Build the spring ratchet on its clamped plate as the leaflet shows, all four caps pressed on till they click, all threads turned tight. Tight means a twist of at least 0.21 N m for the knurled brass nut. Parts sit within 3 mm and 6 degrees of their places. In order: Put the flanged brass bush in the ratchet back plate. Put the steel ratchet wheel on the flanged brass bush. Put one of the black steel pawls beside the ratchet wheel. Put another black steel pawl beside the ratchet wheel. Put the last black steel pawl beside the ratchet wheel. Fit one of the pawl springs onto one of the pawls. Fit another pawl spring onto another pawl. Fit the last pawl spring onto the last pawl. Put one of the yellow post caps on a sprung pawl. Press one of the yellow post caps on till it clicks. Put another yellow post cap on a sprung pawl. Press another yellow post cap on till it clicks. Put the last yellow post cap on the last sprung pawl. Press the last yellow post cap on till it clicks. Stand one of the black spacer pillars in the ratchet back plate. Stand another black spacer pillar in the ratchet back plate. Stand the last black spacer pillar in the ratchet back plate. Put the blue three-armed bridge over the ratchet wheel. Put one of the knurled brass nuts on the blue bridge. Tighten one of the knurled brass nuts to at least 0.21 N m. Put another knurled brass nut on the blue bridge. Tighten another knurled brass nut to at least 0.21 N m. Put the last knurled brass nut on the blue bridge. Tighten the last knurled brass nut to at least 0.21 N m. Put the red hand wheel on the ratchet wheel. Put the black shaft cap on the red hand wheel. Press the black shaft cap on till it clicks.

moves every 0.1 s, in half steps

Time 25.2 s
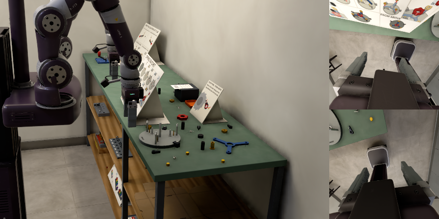C520 R474639594500600500524500403094e440522582 L441640738500600499523499403094e418528702

R498498498 L498498498
R498504498 L498504498
R498520498e502520500 L498518498e500518500
R498536498e500536500 L498534498e500536500
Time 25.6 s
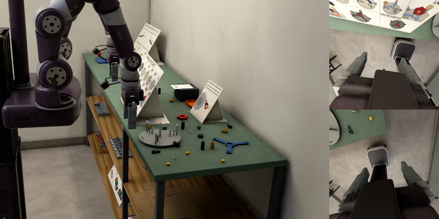C520 R473642594500600500524500403094e441523582 L441643737499600499523499403094e418529702

R498546498e500546500 L498546498e500546500
R500542500e500544500 L498542500e500544500
R498536500e494540499 L498534498e496540497
R498518498e493522496 L498516498e497522495
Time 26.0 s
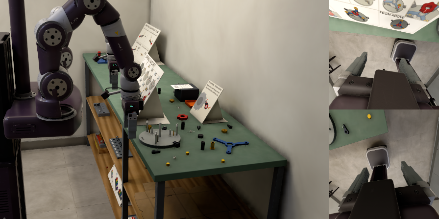C520 R474650595500600500524500403094e441532582 L441651738499600499523499403094e418538702

hold
hold
L498500498
hold
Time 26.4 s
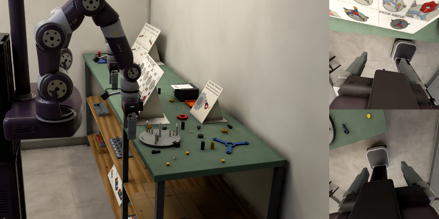C520 R473650594500600500524500403094e440533582 L441651737500600499523499403094e418539702

L498498498500500500460
L493492474500490500460
L486486442502478500460
L476478409502468498471
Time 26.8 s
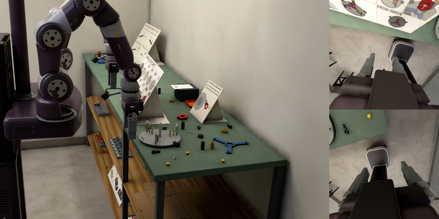C520 R474650595500600499524500403094e440533582 L440650730499600500532500405038e416537698

L472474390500462498500
L473474396498462500500
L478480420498470500500
L487490452498482500500
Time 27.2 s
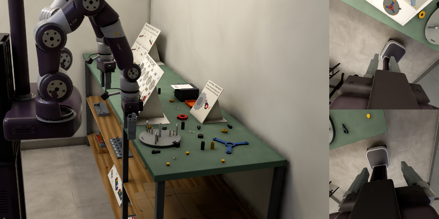C520 R473650594500600500524500403094e440533582 L435645711500600501554500416032e410530684

L494496480
hold
hold
hold
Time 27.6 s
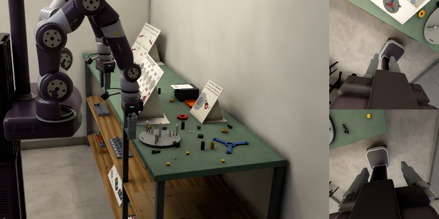C520 R473650594500600500524500403094e440533582 L435645710500600500555500416032e409529682

B499501497
B498503492
B497506484
B495509477
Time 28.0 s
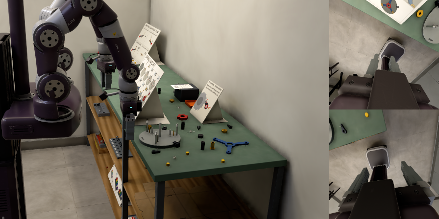C520 R472650593500600500521500402094e439533581 L437645710500600500552500415032e410529683

B493512469
B492514463
B491517456
B489519450
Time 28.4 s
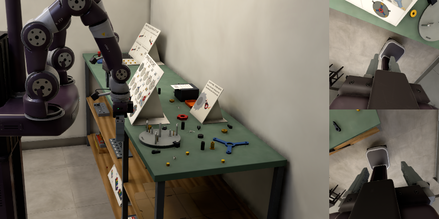C520 R464650589500600500509500400094e431533581 L442645709500600500542500409032e412529685

B488522443
B487524438
B487526433
B486527428
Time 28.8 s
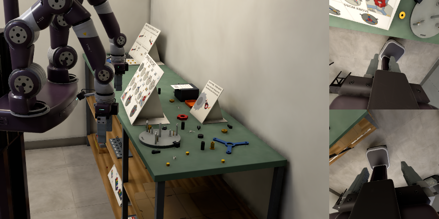C520 R451650584500600500491500400094e417533583 L451645707500600500525500403032e417529688

B485529424
B484531420
B484532418
B483533415
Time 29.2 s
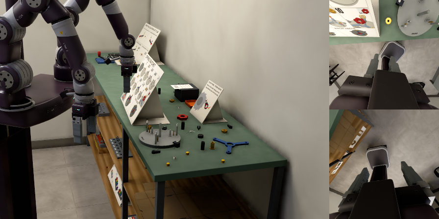C520 R436650582500600500471500404094e401533588 L461645702500600500505500400032e425529691

B483534413
B483534412
B483535412
B482535412
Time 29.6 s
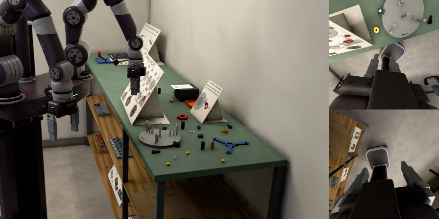C520 R414650584500600500445500416094e384533598 L472645692500600500477500403032e433529692

B482534412
B483533414
B484533415
B484532418
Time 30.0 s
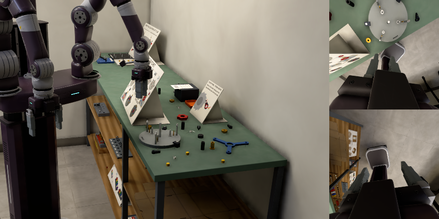C520 R397650591500600500426500432094e371533612 L479645682500600500454500411032e442529691

B485530421
B485529425
B486527430
B486525435
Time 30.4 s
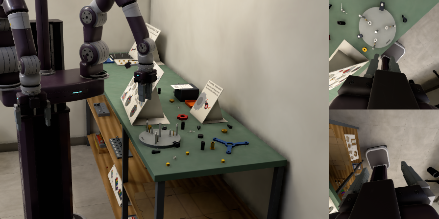C520 R385650599500600500415500447094e363533627 L483645672500600500438500422032e449529688

B488523440
B489521445
B490519451
B491516458
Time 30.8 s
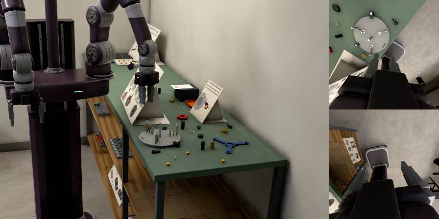C520 R376650609500600500407500463094e359533638 L485645663500600500425500434032e453529685

B492514464
B494511471
B495508479
B497505487
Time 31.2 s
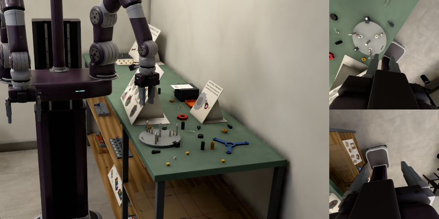C520 R372650613500600500404500470094e357533645 L486645659500600500420500440032e456529683

B498502493
hold
hold
hold
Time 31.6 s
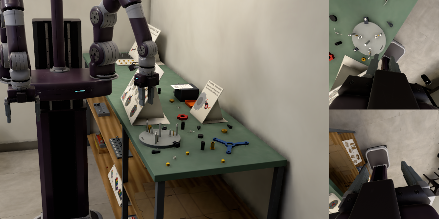C520 R371650614500600500404500471094e357533646 L485645659500600500420500441032e456529683

hold
hold
L529512499500496500500
L563526496500490500500
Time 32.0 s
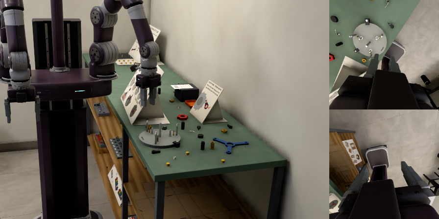C520 R371650614500600500404500471094e357533646 L487646659500600500420500440032e458530682

L593538494500486500500
L610544492501484498500
L620548493501482498500
L620548493501482498500
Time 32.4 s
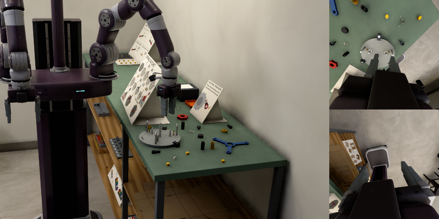C520 R371650613500600500404500471094e357533646 L508655657499600500427499431032e475539676

L620548493499482498500
L620548493499482498500
L619548495501482498500
L619548495501482496500
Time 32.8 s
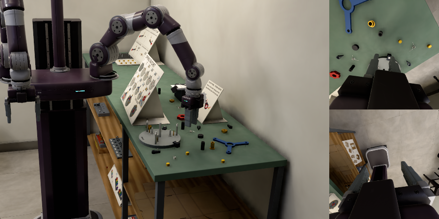C520 R371650614500600500404500471094e357533646 L536667655498600500438499422032e492555673

L618548492499482496500
L612546492499482496500
L582546495499486498500
L550544499499492498500
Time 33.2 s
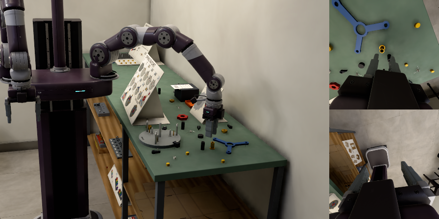C520 R372650614500600500404500471094e357533646 L556677654498600500447499416032e505574673

L523532500
L508518500
hold
L498502501
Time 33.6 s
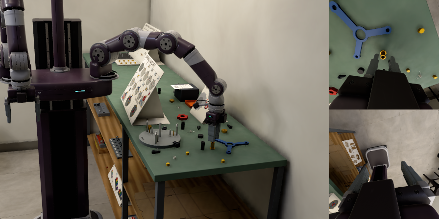C520 R371650614500600500404500471094e357533646 L558681653499600500447499415032e507580672

hold
hold
hold
hold
L496494501
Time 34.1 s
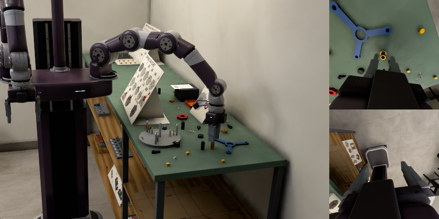C520 R371650614500600500404500471094e357533646 L558681653500600500447500415032e507580672

L495494503
hold
hold
hold
L497516503501498498500
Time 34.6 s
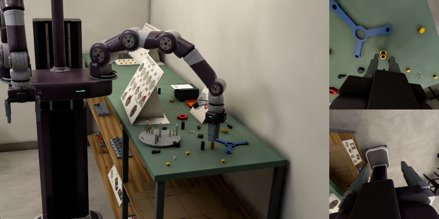C520 R371650614500600500404500471094e357533646 L558681654500600500447500415032e507580672

L497534505
L497538505
L499528504
hold
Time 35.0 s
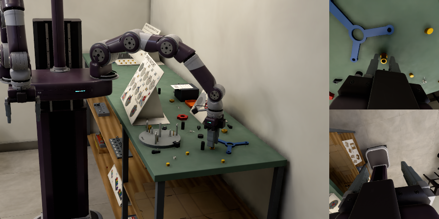C520 R372650614500600500404500471094e357533646 L558687654500600500448500415032e508585672

L499502502500500500479
hold
L498498501
hold
L498494501500500500495
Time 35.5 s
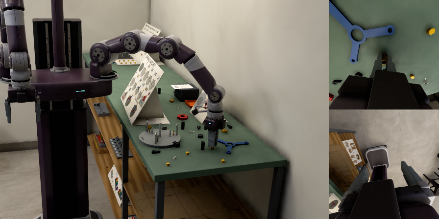C520 R371650614500600500404500471094e357533646 L558689654500600500448500415015e508585672

L496468501500500500504
L493436496501502498500
L475414479501508498500
L453412460500516500500
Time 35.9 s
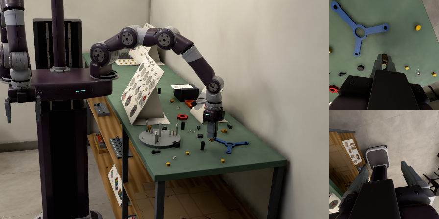C520 R372650614500600500404500471094e357533646 L555676652501600500444501417015e505576672

L431430440501526502500
L416454426501532502500
L410470418501534502500
L408472418499534502500
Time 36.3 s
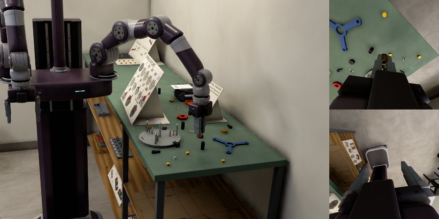C520 R371650613500600500404500471094e357533646 L541668638501600501430501429015e495564664

L408472418499534502500
L406472419499534502500
L406472417499534502500
L408472418499534502500
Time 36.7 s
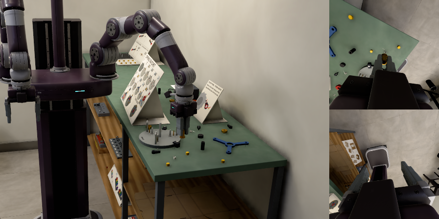C520 R371650614500600500404500471094e357533646 L521662619501600501413501450015e484557655

L408474418499534502500
L413474421498532501500
L426478435498526501500
L444484452499520502500
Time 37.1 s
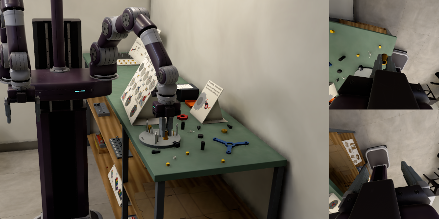C520 R371650613500600500404500471094e357533646 L505657605501600500405501468015e474555648

L470490473500512500500
hold
L498498501
hold
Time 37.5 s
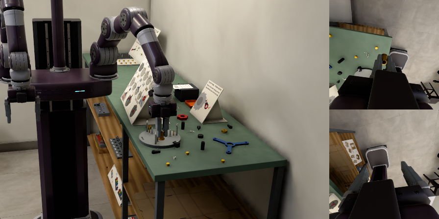C520 R371650614500600500404500471094e357533646 L503656602501600500404501472015e471555647

hold
B494501500
B482504501
B469507502
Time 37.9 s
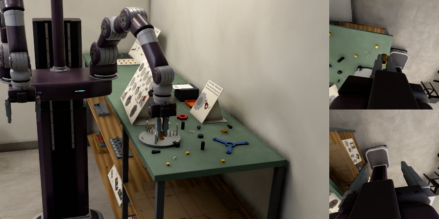C520 R371651617500600501404500471094e357533649 L502657606501600501404501472015e471555650

B458510503
B448512504
B441513504
B437514505
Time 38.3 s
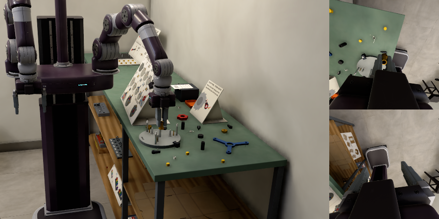C520 R371650641500600500405500470094e356533670 L502656631501600500404501471015e470554672

B435515505
B436515504
B440513504
B447512504
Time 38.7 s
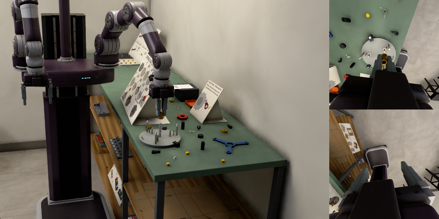C520 R370650667500600500405500469094e355533696 L501656659501600500405501469015e469555699

B456510503
B467508502
B479504502
hold
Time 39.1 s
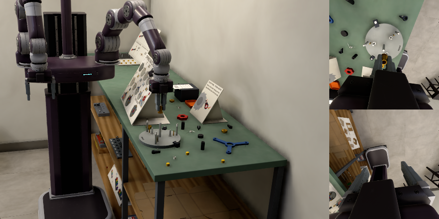C520 R369650680500600499405499468094e354533711 L501656673501600500405501469015e468555715

hold
hold
hold
hold
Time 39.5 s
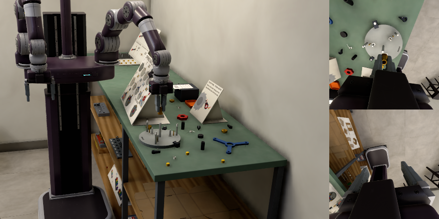C520 R369651678500600500405500468094e354533711 L501657671501600501405501469015e468555715

hold
hold
hold
hold
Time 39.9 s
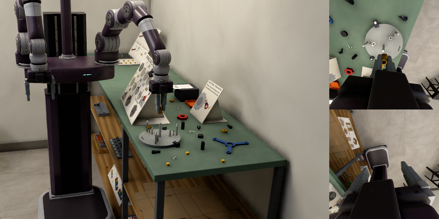C520 R369650679500600500405500468094e354533711 L501656672501600500405501469015e468555715

hold
L498500501
L498518501
L498536501499502502500
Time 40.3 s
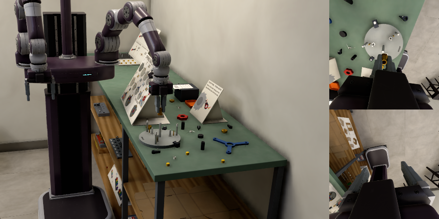C520 R369650679500600500405500468094e354533711 L500659672500600501405501469015e468556715

L500540500
L500532500498502499500
L498520501
L497512503
